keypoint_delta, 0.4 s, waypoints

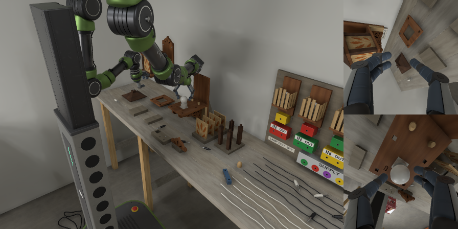R 59 706 1445, 1 100 0, 97 -1 -24, 56, tips 0 -37 145, 12 36 146, -12 36 147. L -202 658 1601, 26 66 71, -21 75 -62, 40, tips 0 29 146, 12 -28 146, -12 -28 147. Base. Camera 1711, -1 50 87, 100 3 0

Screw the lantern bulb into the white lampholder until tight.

R501499501498500495499501501t500500500i500501500m500501500 L500500500499503497500496502t500500500i500500500m500501500 B500500500
